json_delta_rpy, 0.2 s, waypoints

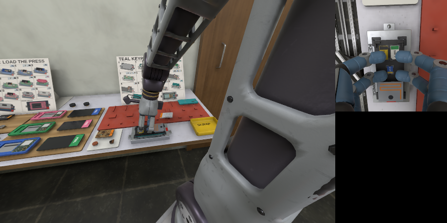R 649 -28 43, 12 21 -97, 85 -52 0, 13, tips 18 -15 131, 18 14 131, -18 15 131, -18 -15 131. Base. Head -41 34. Camera 313 132 368, 63 -54 -56, -66 -76 0

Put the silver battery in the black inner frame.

{"arm": {"position": {"x": 32.9, "y": -132.7, "z": 2.6}, "rotation": {"roll": -18.3, "pitch": 7.3, "yaw": -14.9}, "grip": 0.33, "thumb": {"thumb_x": 0.0, "thumb_y": -14.3, "thumb_z": 0.1}, "index": {"index_x": 0.0, "index_y": 14.6, "index_z": 0.0}, "middle": {"middle_x": 0.0, "middle_y": 14.1, "middle_z": 0.0}, "ring": {"ring_x": 0.0, "ring_y": -14.2, "ring_z": 0.0}}, "base": {"forward": -0.1, "left": -0.1, "turn_left": -0.1}}
